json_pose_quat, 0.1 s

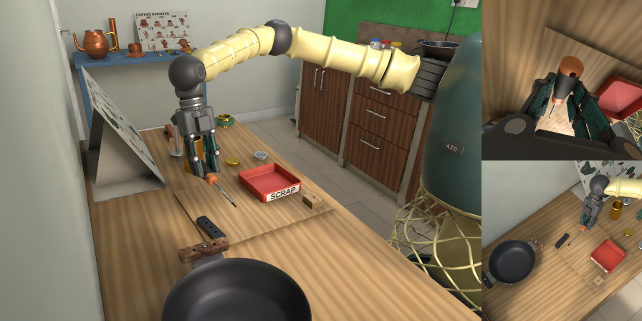R 855 -180 102, -5 29 -96, -99 -16 1, 33. Base. Camera 1088 575 531, -36 -81 -46, -92 40 0
{"arm": {"position": [0.855, -0.180, 0.102], "rotation": [0.095, -0.754, 0.640, 0.116], "gripper": 0.033}, "base": [0.000, 0.000, 0.000]}

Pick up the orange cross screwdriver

{"arm": {"position": [0.868, -0.164, 0.135], "rotation": [0.048, -0.831, 0.550, 0.075], "gripper": 0.000}}
